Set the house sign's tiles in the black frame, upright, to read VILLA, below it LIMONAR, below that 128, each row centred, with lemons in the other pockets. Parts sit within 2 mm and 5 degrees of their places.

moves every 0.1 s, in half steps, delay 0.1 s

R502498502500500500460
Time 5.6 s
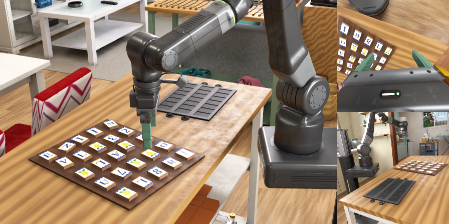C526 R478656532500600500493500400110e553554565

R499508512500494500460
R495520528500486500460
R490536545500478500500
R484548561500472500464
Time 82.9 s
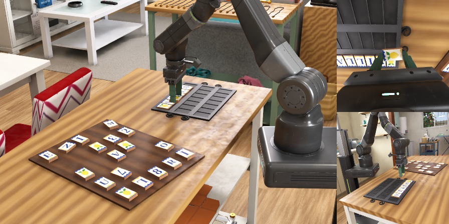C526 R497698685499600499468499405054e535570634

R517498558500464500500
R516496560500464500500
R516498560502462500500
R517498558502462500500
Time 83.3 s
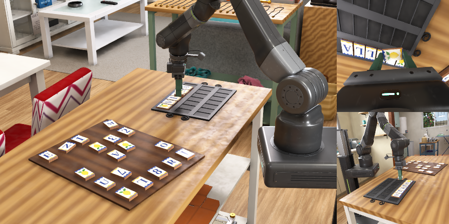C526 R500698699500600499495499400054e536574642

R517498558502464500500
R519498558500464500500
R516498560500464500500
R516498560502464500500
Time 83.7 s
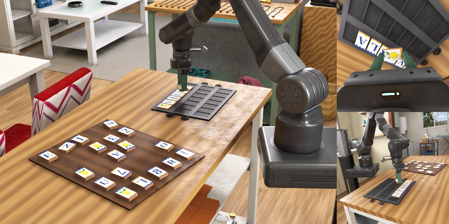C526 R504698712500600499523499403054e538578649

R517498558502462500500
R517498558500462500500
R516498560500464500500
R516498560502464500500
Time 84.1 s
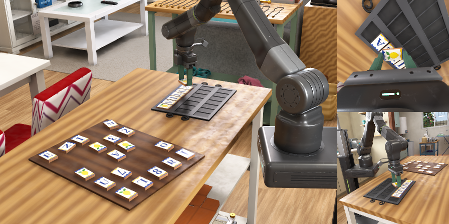C526 R507698725500600499550499413054e539583657

R517500558502464500500
R517504552498464500500
R513510548498464502500
R512518539498462502500
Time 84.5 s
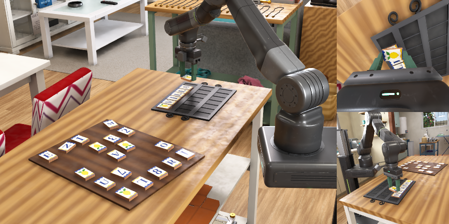C526 R511699738500600499572499431054e540590665

R511524529498464500500
R506524521498470500500
R505520513498478502500
R503514506498484502500
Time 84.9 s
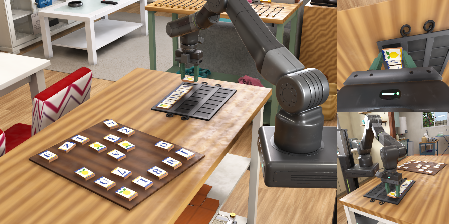C526 R512704744500600496587498451054e540598671

R504506500498492502500
R502500498498498500500
hold
hold
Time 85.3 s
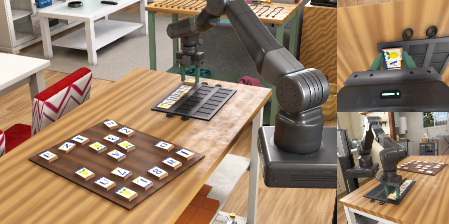C526 R513706745500600495590497455054e540601672

R500498498
hold
hold
R500496496
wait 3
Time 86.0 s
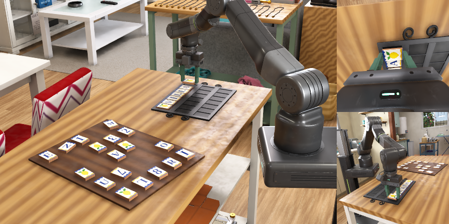C526 R512706745500600495589497455054e540601672

R502510496
R502520496502500500500
R500516498
R500506502504500500500
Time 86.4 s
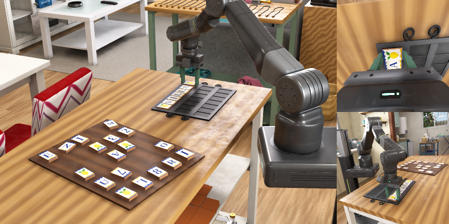C526 R512709745500600495589498455054e540602673

R502502500506500501500
R502502498508500501500
hold
R502500496
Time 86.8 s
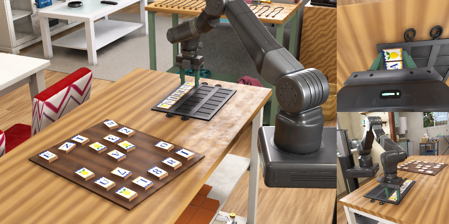C526 R512710745500600500590500455054e540601672

hold
hold
R502500498500498500510
R502500498500498500509
hold
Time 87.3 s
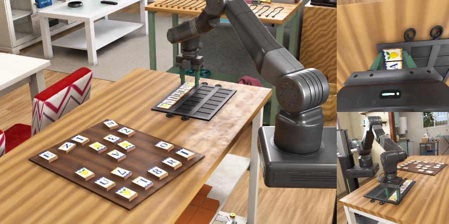C526 R512710745499600500590500456054e540601672

hold
hold
hold
R502492498
R502478498
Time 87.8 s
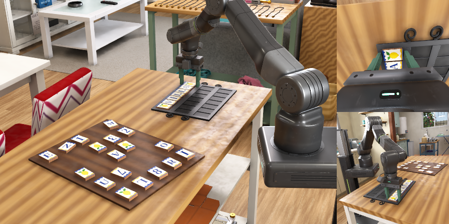C526 R512710745500600500590500456063e540601672

R499462490502502500500
R497456474
R490458453500504500500
R487468430
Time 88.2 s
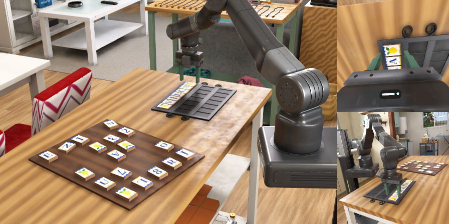C526 R512703742500600500589500455063e540595668

R480476412500504500500
R480484400
R478490393498502500500
R478494391498504500500
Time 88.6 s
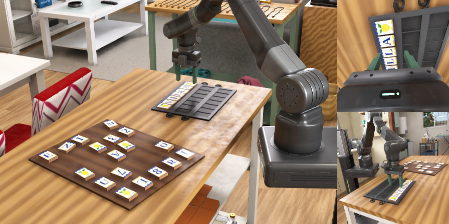C526 R508698724500600500588500453063e539583657

R478498391500504500500
R478498391500504500500
R478498391
R478498391498502500500
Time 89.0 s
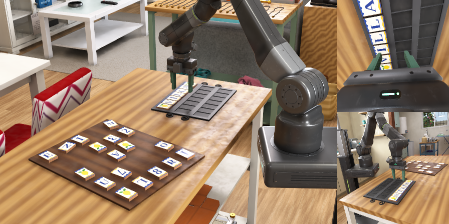C526 R502698701500600500587500450063e537574644

R478498391498504500500
R476498391
R476498393500502500500
R478498393500504500500
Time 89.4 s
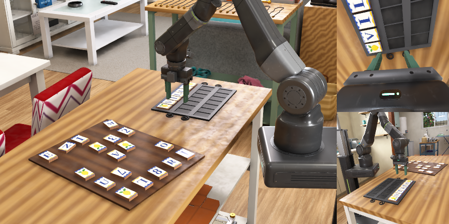C526 R497698677500600500586500448063e535568631

R478498391
R478498391500504502500
R478498391
R480498392498504500500
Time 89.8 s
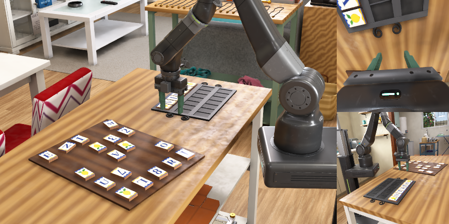C526 R492698654500600500584500446063e533564617

R478498391
R478498393498502500500
R478500393500504500500
R478500393
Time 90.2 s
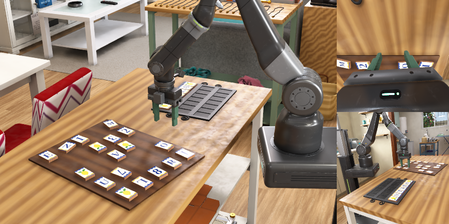C526 R486697630500600500583500444063e532562604

R478498391498502502500
R478498393498504502500
R478498393
R478500393498504500500
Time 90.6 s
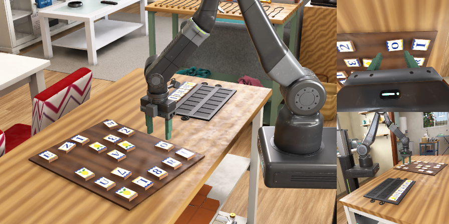C526 R481697606500600500581500442063e531562591

R478500393
R478498393500502500500
R478500395500504500500
R479504402
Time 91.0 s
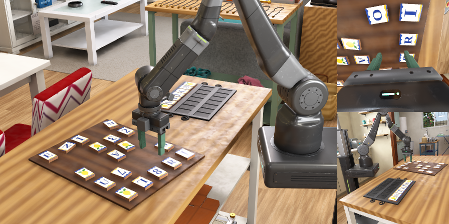C526 R476698582500600500580500440063e530564578

R482510414498502502500
R485514426498504502500
R489518443
R492520459498502500500
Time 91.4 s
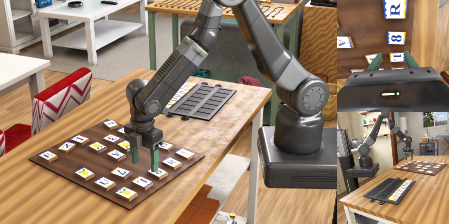C526 R471700563500600500578500438063e528568567

R496518476
R499510488500502500500
R502504496
hold
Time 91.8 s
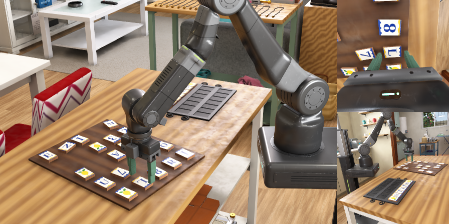C526 R470704556500600500577500436063e525571563

R502500502
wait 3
R502498502
R502498504
hold
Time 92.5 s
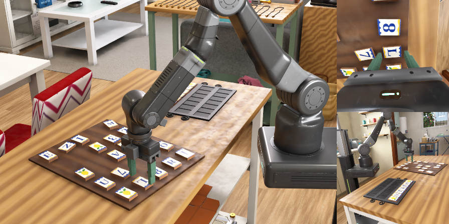C526 R470704556500600500577500436063e525571563

hold
R502498502
hold
R502500502
R502510500
R502520500
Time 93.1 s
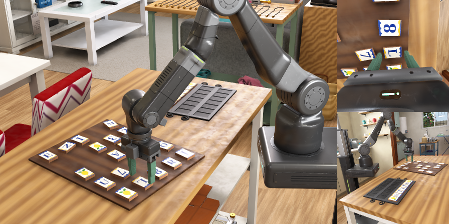C526 R470704556500600500577500436063e525571563

R502520502
R502512502
R502506500
hold
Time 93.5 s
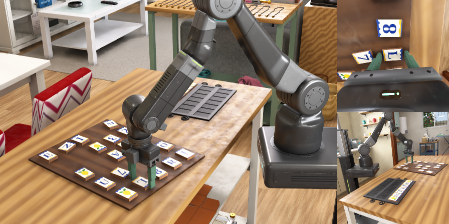C526 R470708557500600500577500436063e523574562

hold
hold
R502498502500500502478
hold
hold
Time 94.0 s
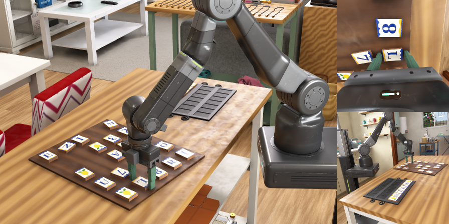C526 R470709556500600500577500436063e523574562

hold
hold
hold
R500490502
R500478502
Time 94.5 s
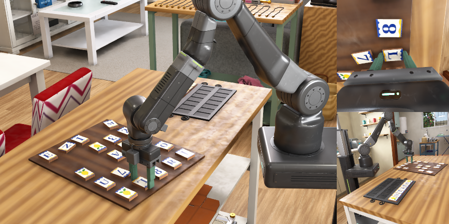C526 R470708556500600500577500436054e523574562

R503468506500510500500
R507462515500524500500
R509464529500534500500
R512470541498538500500
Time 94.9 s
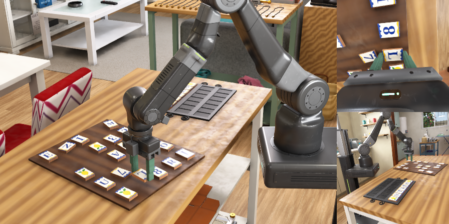C526 R471701559500600500569500427054e526570564

R515478552498538500500
R518486560500538500500
R518492564502538500500
R518496564502538500500
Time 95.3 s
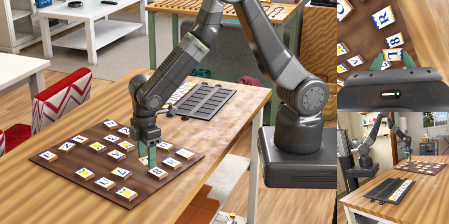C526 R474698570500600500545500411054e530565571

R518498564500538500500
R518498564500536500500
R518498564500536500500
R518498564500538500500
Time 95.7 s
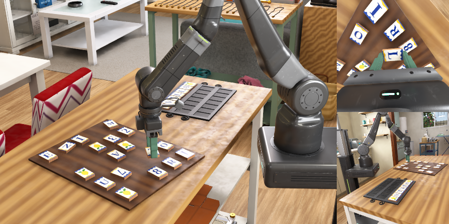C526 R477697584500600500518500402054e531563578

R520498564500538500500
R520500562500538500500
R518500562502538500500
R518498564502536500500
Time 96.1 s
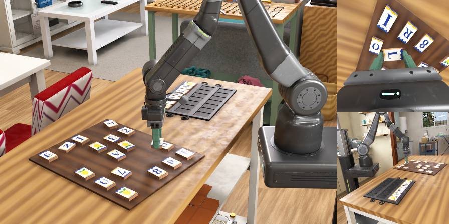C526 R481698598500600499488499401054e532562586

R518498564500536500500
R518498562500538500500
R518498562500538500500
R518498562500538500500
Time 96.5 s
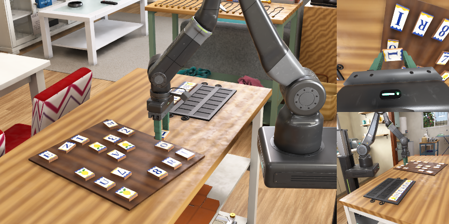C526 R485697612500600500460500408054e532561593

R520498564502538500500
R520498564502536500500
R518498562500536500500
R518500562500538500500
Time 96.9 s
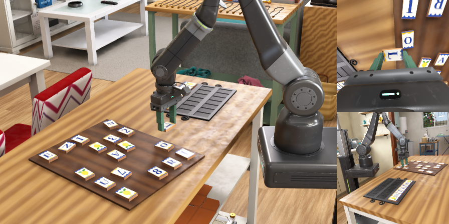C526 R489697626499600500436500423054e533561601

R518500562500538500500
R518498562502538500500
R518498562502538500500
R518498562500536500500
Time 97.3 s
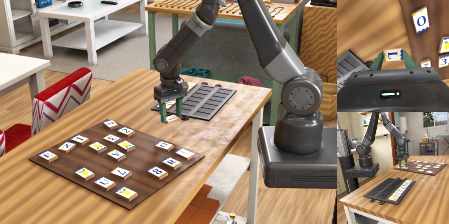C526 R492697640500600500416500445054e534562609

R518498562500536500500
R518498562500538500500
R518498562500538500500
R518500562502538498500
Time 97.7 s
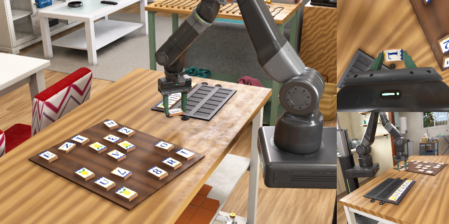C526 R496697654500600500404499471054e535563617

R518498562502538500500
R518498560500536500500
R518500560500536500500
R517506556500538500500
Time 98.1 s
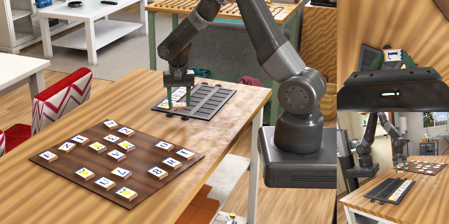C526 R500698668500600500400500499054e537565625

R515512550498538500500
R514518542498538500500
R511522533498534500500
R506524523498530500500
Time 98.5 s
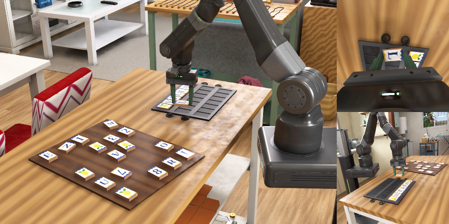C526 R503701679500600498404500528054e536569633

R505522513498524500500
R504514504498516500500
R502506500498510500500
hold
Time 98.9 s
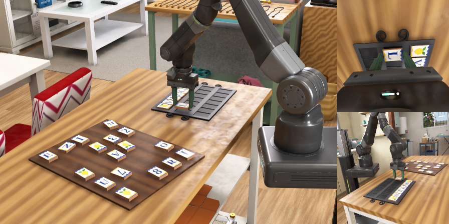C526 R503705682500600496410502543054e534572638

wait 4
R502498496
R503498494
hold
hold
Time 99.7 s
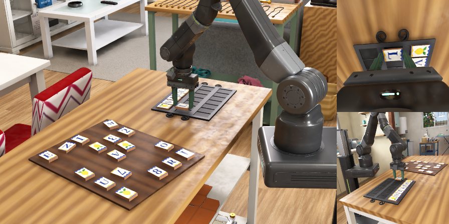C526 R503706682500600496410502544054e534573638

hold
R500510500
R500520500
R500516502
R500506504502500500500
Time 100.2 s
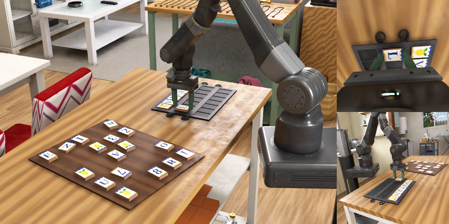C526 R503708682500600496410502544054e533574639

R500502500506500501500
R500502498508498501500
hold
R500500498502500500500
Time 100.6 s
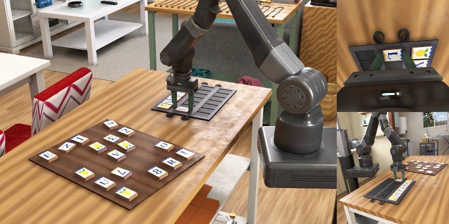C526 R503709682500600499410500544054e532575639

hold
hold
R502500498500500502510
R502500498500500502509
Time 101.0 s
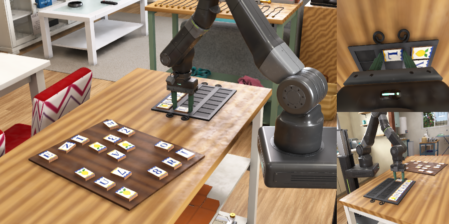C526 R503710682500600500410500544054e532575638

hold
hold
R502496498
R502484498
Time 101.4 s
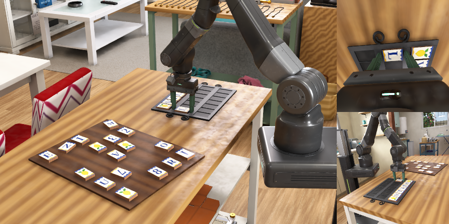C526 R503710682500600499410500544063e532575638

R501468494
R502460480502504500500
R502460462502508500500
R500464440500508500500
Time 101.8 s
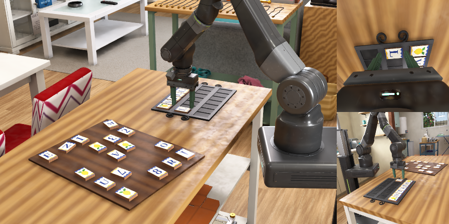C526 R503703679500600500411500546063e535571635

R502472420500508500500
R501480402500510500500
R500488392500510500500
R501494388500508500500
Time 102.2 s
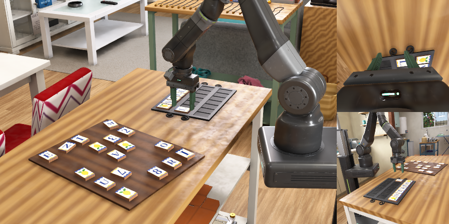C526 R503698661500600501414499552063e538564623

R501496388498508500500
R501498388498510500500
R501500390500510500500
R501500390500508500500
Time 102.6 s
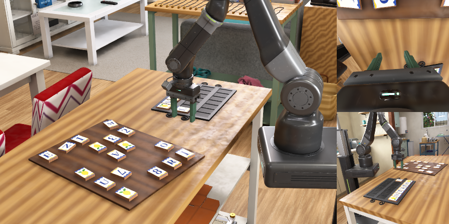C526 R503697636500600501418500558063e539559609

R501498390498508500500
R500502394498508500500
R501508402498508500500
R500514416498510500500
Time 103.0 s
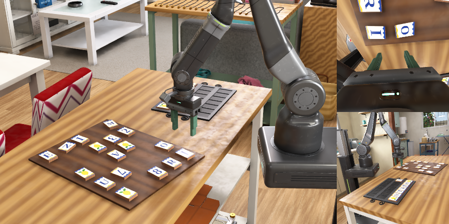C526 R503698613501600501422500563063e540557596

R499518430500510502500
R501520448500508500500
R501518464498506500500
R500514480498504502500
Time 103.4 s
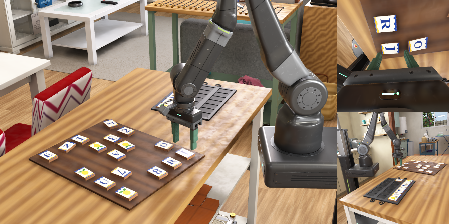C526 R502702599501600501426500568063e538558586

R501510492
R502504498500502500500
R500500500
hold
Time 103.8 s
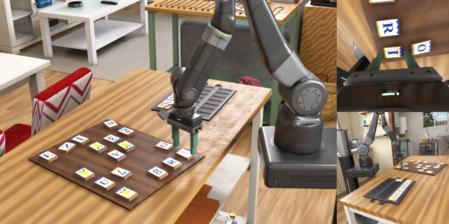C526 R502704597500600501428500569063e535560584

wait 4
R502500502
hold
hold
hold
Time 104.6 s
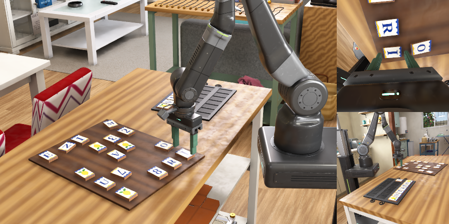C526 R502704597500600500428500569063e535560584

R502510500
R502520500
R502522500
R502516500
hold
